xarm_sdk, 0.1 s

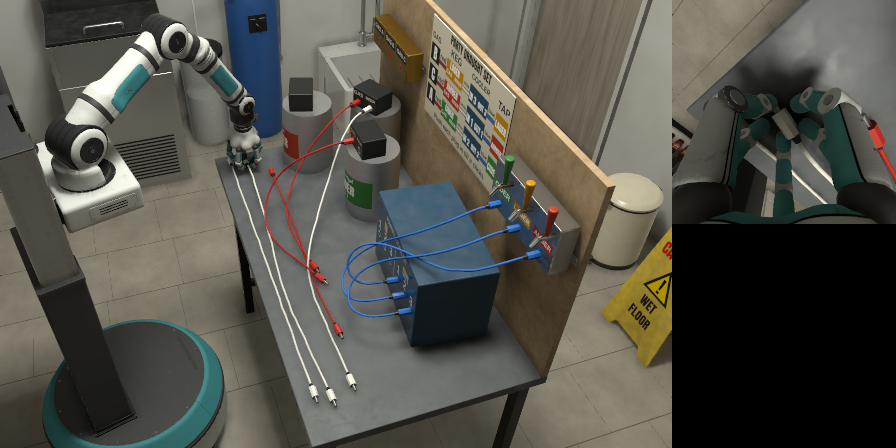R 600 218 18, 2 8 -100, -25 -96 -9, 34, tips 0 -25 146, 23 -7 146, 15 20 146, -15 20 147, -23 -7 146. Base. Camera -143 -1522 1452, 39 62 -68, 85 -53 0
arm.set_servo_cartesian([600.1, 218.1, 18.0, -175.0, 0.0, -14.6])
arm.set_gripper_position(182)
arm.move_thumb(0.0, -25.2, 146.4)
arm.move_index(23.3, -7.5, 146.2)
arm.move_middle(15.2, 20.2, 146.2)
arm.move_ring(-14.6, 19.5, 146.7)
arm.move_little(-23.3, -7.5, 146.3)
base.move(0.0, 0.0, 0.0)

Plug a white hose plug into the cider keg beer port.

arm.set_servo_cartesian([599.7, 217.3, 18.8, -169.0, 0.2, -14.5])
arm.set_gripper_position(172)
arm.move_thumb(0.0, -23.7, 146.6)
arm.move_index(22.8, -7.4, 146.1)
arm.move_middle(14.8, 20.8, 146.2)
arm.move_ring(-14.1, 18.9, 146.6)
arm.move_little(-22.8, -7.4, 146.2)
base.move(0.1, 0.0, 0.0)
